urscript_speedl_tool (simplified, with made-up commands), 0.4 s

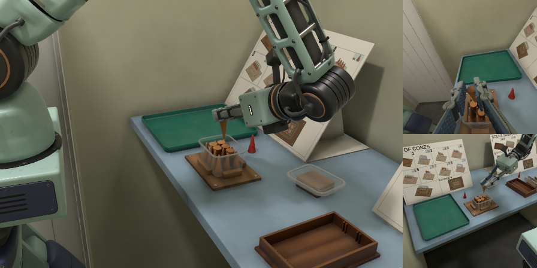R 51 332 824, -48 42 77, 84 -3 54, 19. Camera 476, 0 42 91, 100 0 0

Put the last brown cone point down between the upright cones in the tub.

speedl(in_tool([-0.038, -0.020, -0.011, 0.08, 0.19, -0.03]), a=5)
rq_move(224)
